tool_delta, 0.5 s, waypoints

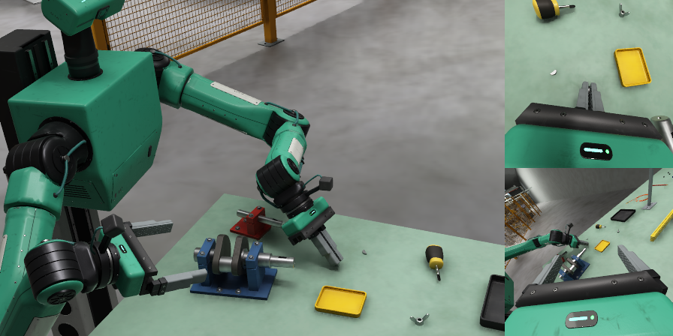R -172 650 920, 79 29 55, 49 24 -84, 110. L 94 894 1199, 51 76 -40, -61 -1 -79, 4. Camera 918, -4 48 87, 100 9 0

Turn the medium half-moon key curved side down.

R500500501500500500500 L493498504509500491497
